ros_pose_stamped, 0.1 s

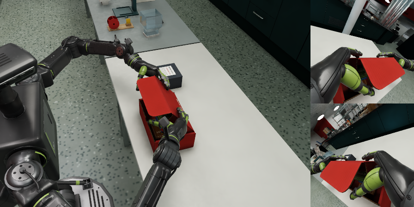R 506 -84 179, -16 93 -34, 99 16 -3, 96, tips 15 -12 123, 24 106 124, 8 110 125, -10 40 66, -22 39 60. L 508 82 182, -18 -91 -37, -98 19 2, 96, tips 15 12 123, 24 -107 124, 8 -109 125, -10 -40 66, -21 -39 59. Base. Camera 269 -680 866, 23 68 -70, 95 -31 1
right_pose: {position: {x: 0.5059, y: -0.0838, z: 0.1787}, orientation: {x: -0.536, y: -0.619, z: -0.361, w: 0.445}}
right_gripper: {position: 0.0960}
right_thumb: {thumb_x: 0.0151, thumb_y: -0.0121, thumb_z: 0.1230}
right_index: {index_x: 0.0238, index_y: 0.1056, index_z: 0.1240}
right_middle: {middle_x: 0.0081, middle_y: 0.1096, middle_z: 0.1245}
right_ring: {ring_x: -0.0101, ring_y: 0.0403, ring_z: 0.0662}
right_little: {little_x: -0.0216, little_y: 0.0390, little_z: 0.0597}
left_pose: {position: {x: 0.5084, y: 0.0815, z: 0.1817}, orientation: {x: 0.532, y: -0.633, z: 0.350, w: 0.440}}
left_gripper: {position: 0.0960}
left_thumb: {thumb_x: 0.0151, thumb_y: 0.0121, thumb_z: 0.1226}
left_index: {index_x: 0.0237, index_y: -0.1067, index_z: 0.1238}
left_middle: {middle_x: 0.0081, middle_y: -0.1085, middle_z: 0.1249}
left_ring: {ring_x: -0.0099, ring_y: -0.0398, ring_z: 0.0661}
left_little: {little_x: -0.0211, little_y: -0.0391, little_z: 0.0593}
base: {forward: 0.0000, left: 0.0000, turn_left: 0.000}

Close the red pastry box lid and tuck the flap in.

right_pose: {position: {x: 0.4997, y: -0.1025, z: 0.1677}, orientation: {x: -0.520, y: -0.650, z: -0.313, w: 0.457}}
right_thumb: {thumb_x: 0.0152, thumb_y: -0.0121, thumb_z: 0.1230}
right_index: {index_x: 0.0238, index_y: 0.1058, index_z: 0.1250}
right_middle: {middle_x: 0.0051, middle_y: 0.1036, middle_z: 0.1255}
right_ring: {ring_x: -0.0106, ring_y: 0.0400, ring_z: 0.0663}
right_little: {little_x: -0.0213, little_y: 0.0391, little_z: 0.0593}
left_pose: {position: {x: 0.5022, y: 0.1001, z: 0.1707}, orientation: {x: 0.515, y: -0.663, z: 0.301, w: 0.452}}
left_index: {index_x: 0.0237, index_y: -0.1057, index_z: 0.1239}
left_middle: {middle_x: 0.0051, middle_y: -0.1055, middle_z: 0.1249}
left_ring: {ring_x: -0.0100, ring_y: -0.0406, ring_z: 0.0669}
left_little: {little_x: -0.0215, little_y: -0.0388, little_z: 0.0594}
base: {forward: 0.0001, left: 0.0000, turn_left: 0.000}
